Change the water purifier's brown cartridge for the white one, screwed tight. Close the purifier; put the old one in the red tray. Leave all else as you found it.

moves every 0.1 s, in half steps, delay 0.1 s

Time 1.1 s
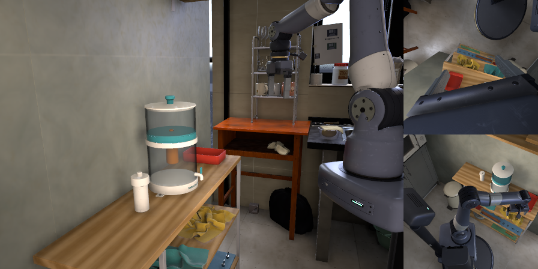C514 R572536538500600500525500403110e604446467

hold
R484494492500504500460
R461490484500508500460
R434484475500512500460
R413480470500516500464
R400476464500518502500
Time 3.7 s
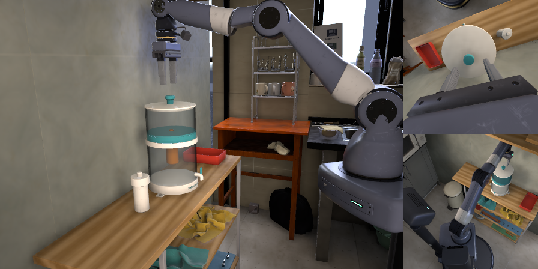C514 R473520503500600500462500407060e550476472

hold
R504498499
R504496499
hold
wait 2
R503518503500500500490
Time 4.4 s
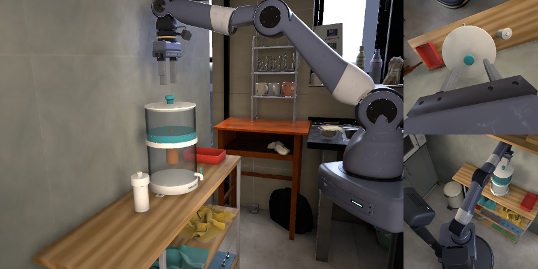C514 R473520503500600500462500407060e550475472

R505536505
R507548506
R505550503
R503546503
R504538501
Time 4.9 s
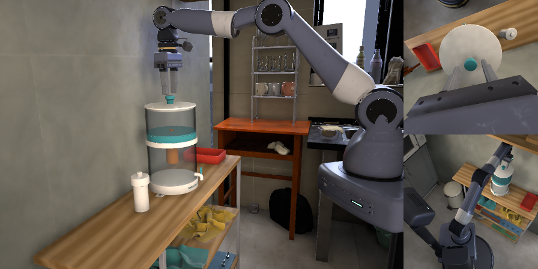C514 R474530504500600500462500407050e551474472

R504522501
hold
hold
hold
R500498498500498500460
R500498498500498500460
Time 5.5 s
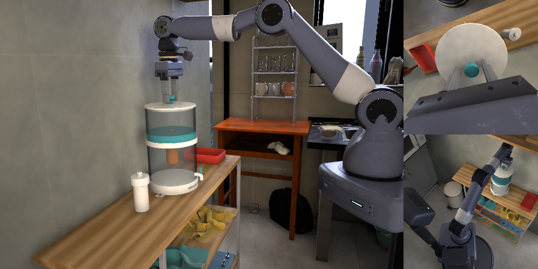C514 R474535505500600500462500407050e551474472

R502498499500500500460
R502498499500500500460
hold
R502498500
R504486501
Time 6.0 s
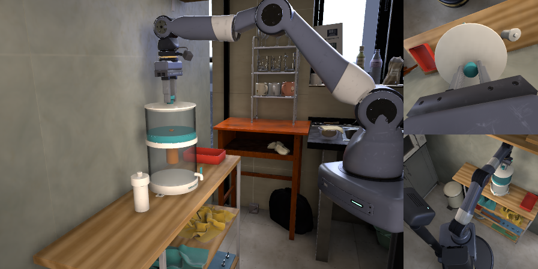C514 R474535504500600500463500407031e551474472

R504466501
R520452511
R552452530
R583466546
R601484557
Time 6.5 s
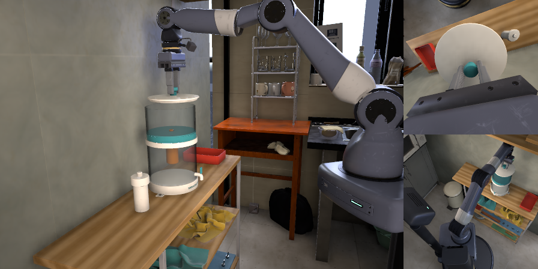C514 R478527508500600500463500407031e555471473

R606500562
R606504562
R605512560
R603526559
R582554550
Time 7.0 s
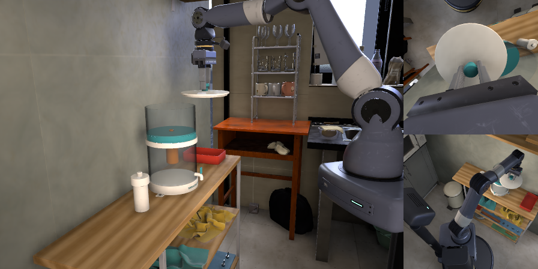C514 R506527524500600500463500407031e574458475

R553586534
R523608516
R503618503
R490622498502502500500
R487620495
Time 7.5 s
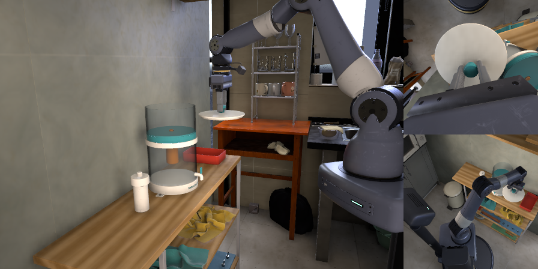C514 R518554532501600500463500407031e573461482

R487620495
R487620495
R488620497
R488612497
R493596496
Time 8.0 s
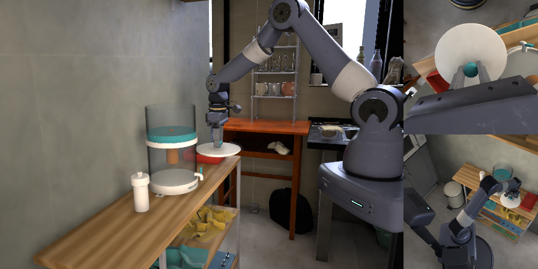C514 R514584531500600500463500407031e564472489

R497572497
R499548498
R500530500
R500516498
hold
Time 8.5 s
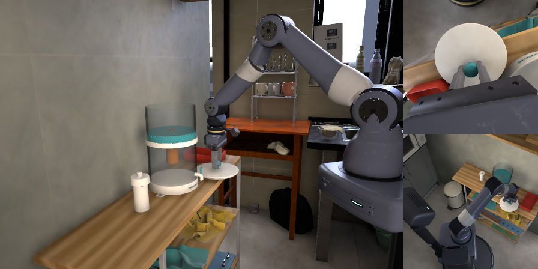C514 R513603531500600500463500407031e557482494

hold
R502498499
hold
R502500500500500500515
hold
hold
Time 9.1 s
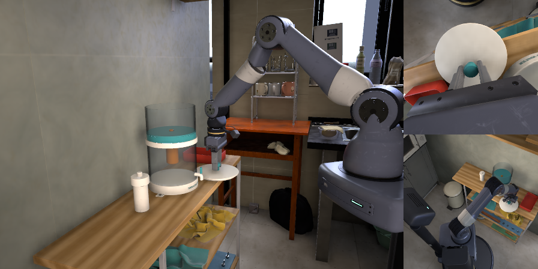C514 R513603531500600500463500407041e557483494

hold
R500486498
R500466498
R500436498
R502408499
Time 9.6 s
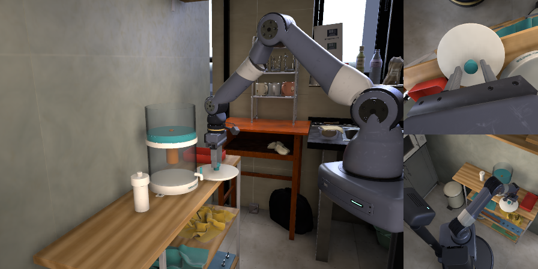C514 R513599531500600500463500407046e558481493

R500386500
R498380500
R490378498
R484378496
R475378494
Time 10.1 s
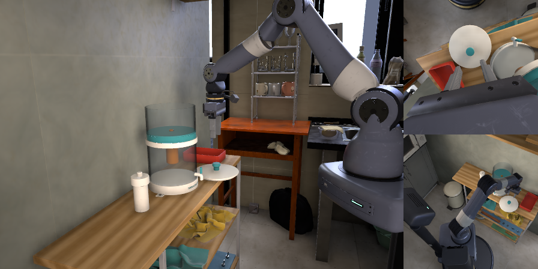C514 R511565530500600500463500407046e568465483

R465382491
R453390490
R441394487
R432400485
R422406482
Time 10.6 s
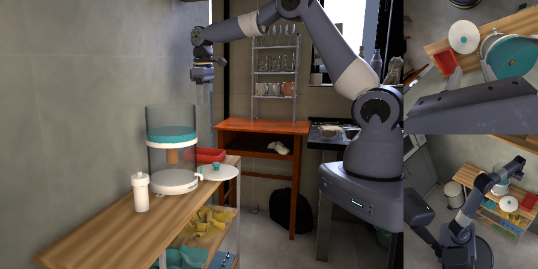C514 R500537528500600500462500407046e568464479

R420438482
R424486483
R444524486
R475542494
R494534499
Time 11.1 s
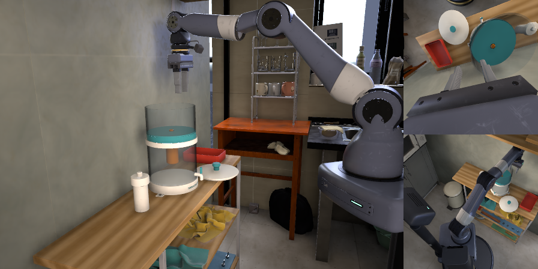C514 R482530524501600500462501407046e555475481

R502516500
hold
hold
hold
R500518498500498500480
R500540498
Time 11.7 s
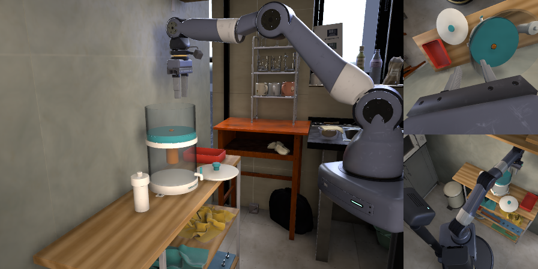C514 R481534524500600500462500407046e554476481

R502552499
R502550500
R502546500
R502538499
R502522499
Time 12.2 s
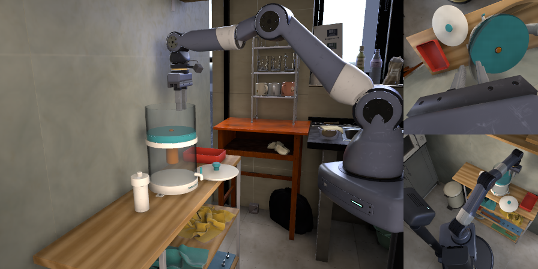C514 R481547524500600500463500407026e553477481

hold
hold
R502498499
R502498499500500500474
hold
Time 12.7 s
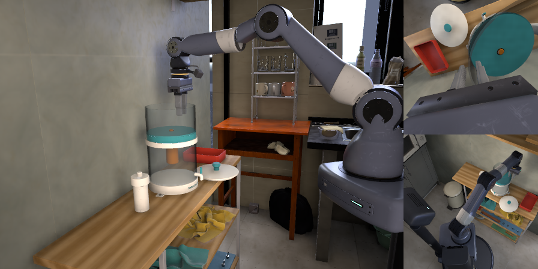C514 R481549524500600500463500407020e553477481

hold
hold
hold
hold
R502496499
R502478499
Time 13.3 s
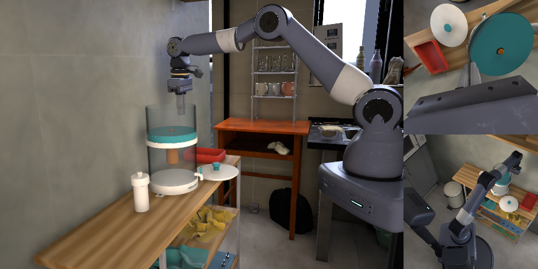C514 R481549524500600500463500407003e553477481

R502452499
R501418496
R499400487
R492406457
R485432422
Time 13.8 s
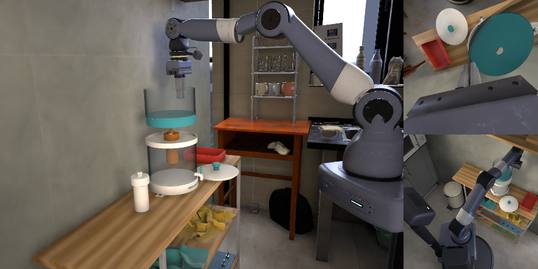C514 R481529520500600501463501407003e554475479

R479472396
R478508385
R478526383498500501500
R478528383
R480530385
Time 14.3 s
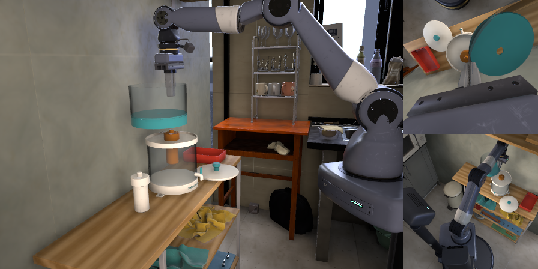C514 R475530493500600501463501407003e554469467

R478530385
R477534387
R479542389
R481554396
R483564403
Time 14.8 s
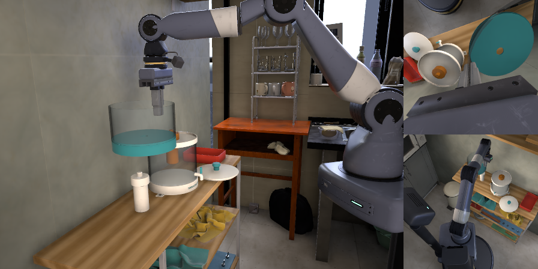C514 R468541463500600501463501407003e551469454

R486578418
R489592431
R492604449
R495612464
R499612481
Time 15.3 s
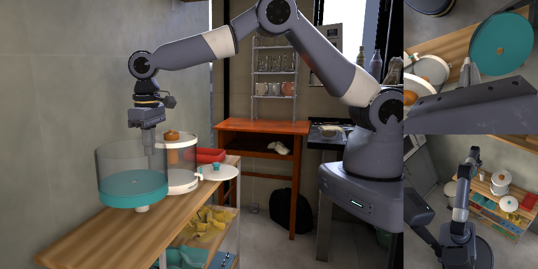C514 R464566444500600501463501407003e544476445

R500604492
R502584499
R502558500
R502534500
R502522500
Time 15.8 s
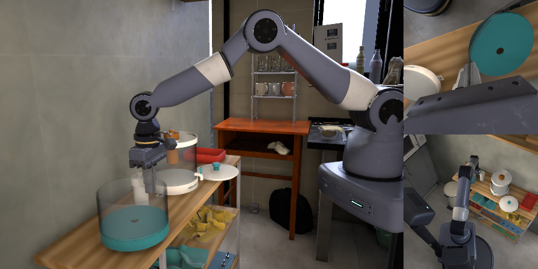C514 R464589442500600501463501407003e537487444

R502508500
hold
R502500500
hold
R502502500500500500540
R502502500500500500540
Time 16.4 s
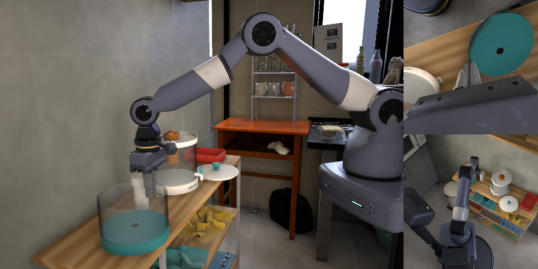C514 R464591442500600500463500407003e536488444

R502498500500500500540
R502496500500500502540
R502498500500500502539
hold
hold
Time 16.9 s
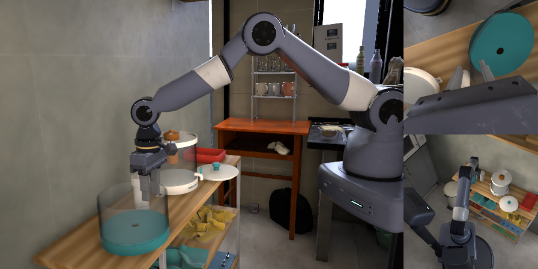C514 R464591442500600500463500407045e536488444

hold
hold
hold
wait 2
R502494500
R502476500
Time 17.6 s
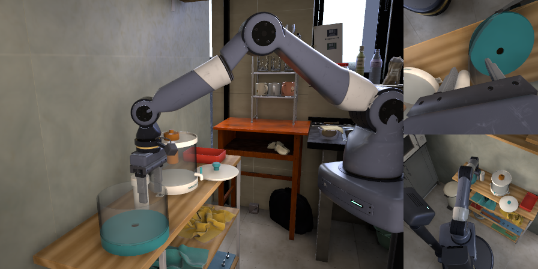C514 R464591442499600500463500407066e536488444

R502452500500504500500
R501420502500522500500
R502400509500544500500
R505400530500574500500
R509416554499596498500
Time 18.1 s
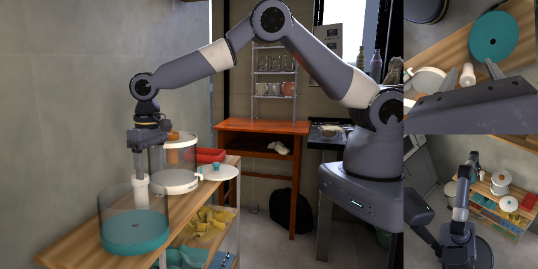C514 R464573443499600500442500418066e541481444

R512434582498606500500
R516450599500608500500
R520456610500608498500
R520458615500608498500
R520460615500608500500
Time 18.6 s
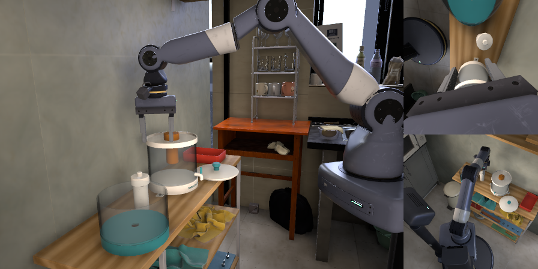C514 R468556471501600500401501513066e548473457

R519458614500610500500
R519458612500608500500
R520464610502606499500
R518484591502602499500
R512510567500592500500
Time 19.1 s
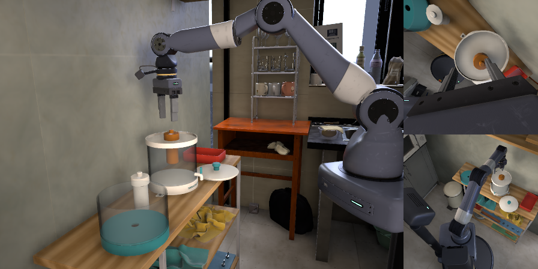C514 R473547498500600500450500587066e550474468

R507530537500568500500
R503536511502538500500
R502524499502516500500
hold
hold
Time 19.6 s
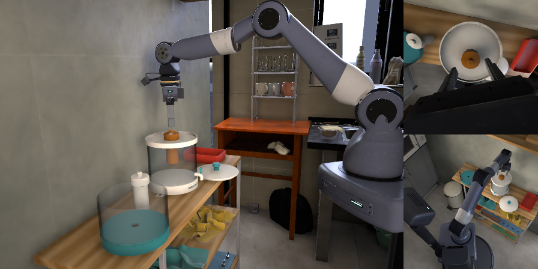C514 R474554505500600500492500600066e549476473

hold
R500512500500514500500
R500528502500526500500
R500538502500528500500
R500538500500524500500
R500536500500514500500
